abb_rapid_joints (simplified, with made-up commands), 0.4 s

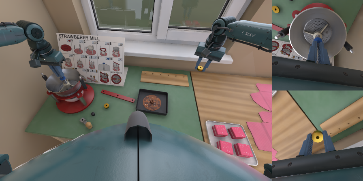R joints 91 40 -106 62 -82 77 -130, 579 -330 202, -1 -1 -100, 48 88 -1, 27. L joints 98 55 -114 80 98 -75 17, 516 380 209, -1 1 -100, 11 99 1, 6. Torso joints 482. Base. Head 1 53. Camera 104 1 622, 61 1 -79, 1 -100 0
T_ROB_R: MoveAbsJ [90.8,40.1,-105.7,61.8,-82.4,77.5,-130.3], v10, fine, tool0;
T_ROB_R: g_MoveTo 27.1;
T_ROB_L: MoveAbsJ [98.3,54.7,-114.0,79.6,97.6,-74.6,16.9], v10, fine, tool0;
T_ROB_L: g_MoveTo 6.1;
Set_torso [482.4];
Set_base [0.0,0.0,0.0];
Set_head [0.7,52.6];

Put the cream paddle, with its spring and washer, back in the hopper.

T_ROB_R: g_MoveTo 20.8;
T_ROB_L: MoveAbsJ [98.2,54.6,-113.9,79.5,97.6,-74.7,16.9], v10, fine, tool0;
T_ROB_L: g_MoveTo 20.1;
Set_base [0.1,0.0,0.0];
